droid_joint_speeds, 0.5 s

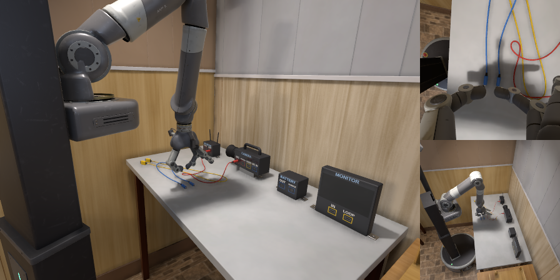R joints 28 46 18 137 63 -10 -58, 409 -32 80, 7 8 -99, 96 -26 5, 14, tips 0 -20 158, 30 125 157, 0 18 160, -30 125 157. Torso joints 932. Base. Camera -277 -614 462, 80 53 -27, 56 -83 2

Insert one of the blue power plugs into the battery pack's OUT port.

[0.18, 0.14, 0.16, 0.01, -0.09, -0.21, 0.21, 0.91, 0.000, 0.000, 0.000, 0.000, 0.000, 0.000, 0.000, 0.000, 0.000, 0.000, 0.000, 0.000, 0.000, 0.000, 0.000, 0.000]
